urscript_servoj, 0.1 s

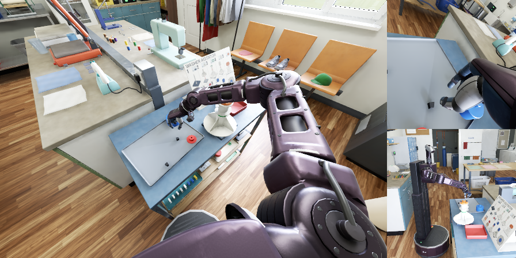R joints 92 43 -114 92 105 -31 -16, 525 -95 934, -7 5 -100, 56 83 0, 11, tips 13 23 104, 13 56 106, 6 36 62, -8 34 55, -18 33 50. Torso joints 708. Base. Head -22 51. Camera 122 -30 1422, 58 -23 -78, -37 -93 0
servoj([1.5980, 0.7453, -1.9942, 1.6108, 1.8405, -0.5461, -0.2707])
rq_move(220)
set_thumb([0.013, 0.023, 0.104])
set_index([0.013, 0.056, 0.106])
set_middle([0.006, 0.036, 0.062])
set_ring([-0.008, 0.034, 0.055])
set_little([-0.018, 0.033, 0.050])
set_torso([0.708])
set_base([0.000, 0.000, 0.0000])
set_head([-0.3759, 0.8983])

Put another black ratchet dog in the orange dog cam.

servoj([1.4499, 0.6643, -1.8425, 1.5413, 1.9973, -0.7126, -0.7244])
rq_move(222)
set_thumb([0.013, 0.023, 0.105])
set_index([0.012, 0.056, 0.106])
set_little([-0.018, 0.033, 0.049])
